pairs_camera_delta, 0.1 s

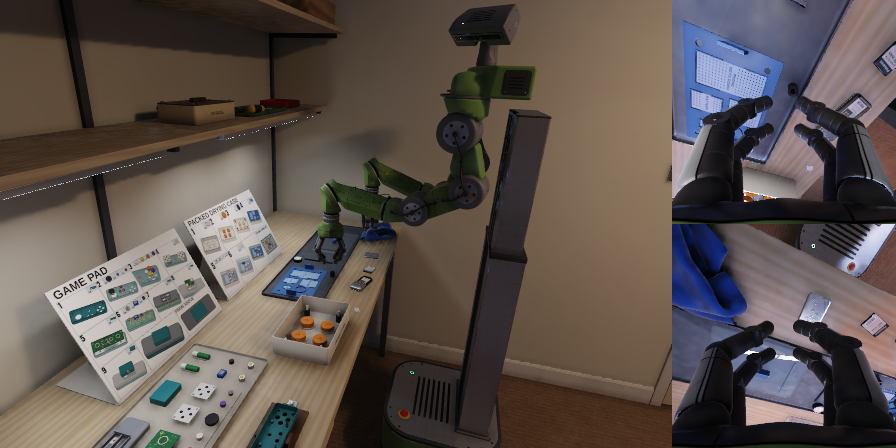R 144 10 1730, -3 93 36, 11 36 -93, 21, tips 18 -18 147, 18 18 147, -18 18 147, -18 -18 147. L -24 127 1479, -4 94 34, 99 0 10, 25, tips 18 20 147, 18 -20 146, -18 -20 146, -18 21 147. Base. Camera 730, 3 -93 -35

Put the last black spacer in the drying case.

R: position x=+0 y=+0 z=+0 rotation rx=-0.1 ry=+0.0 rz=+0.0 grip=+1 thumb thumb_x=+0 thumb_y=+0 thumb_z=+0 index index_x=+0 index_y=+0 index_z=+0 middle middle_x=+0 middle_y=+0 middle_z=+0 ring ring_x=+0 ring_y=+0 ring_z=+0 | L: position x=+8 y=+1 z=+35 rotation rx=+0.6 ry=-5.0 rz=-1.8 grip=+1 thumb thumb_x=+0 thumb_y=+1 thumb_z=+0 index index_x=+0 index_y=+1 index_z=+0 middle middle_x=+0 middle_y=+0 middle_z=+0 ring ring_x=+0 ring_y=+0 ring_z=+0 | base forward=+0 left=+0 turn_left=+0.0
